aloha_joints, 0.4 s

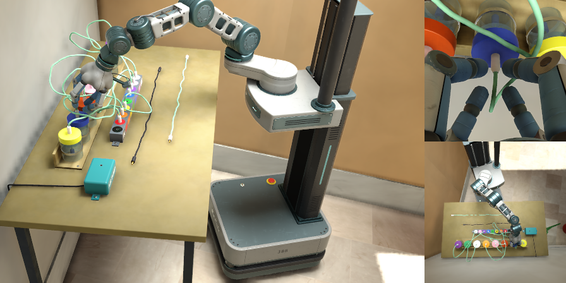R joints 36 -61 48 60 21 43 -32, 787 73 162, 50 -6 -86, 69 63 36, 31, tips 0 -25 157, 24 0 157, 0 25 157, -25 0 157. Torso joints 581. Base. Camera 735 1452 1049, -23 -76 -61, -97 24 6
[0.629, -1.067, 0.837, 1.052, 0.372, 0.756, -0.553, 0.19, 0.000, -0.025, 0.157, 0.024, 0.000, 0.157, 0.000, 0.025, 0.157, -0.025, 0.000, 0.157, 0.581, 0.000, 0.000, 0.000]

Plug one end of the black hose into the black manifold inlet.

[0.591, -1.032, 0.703, 1.049, 0.434, 0.887, -0.633, 0.19, 0.000, -0.025, 0.157, 0.025, 0.000, 0.158, 0.000, 0.024, 0.157, -0.025, 0.000, 0.158, 0.581, 0.000, 0.000, -0.001]
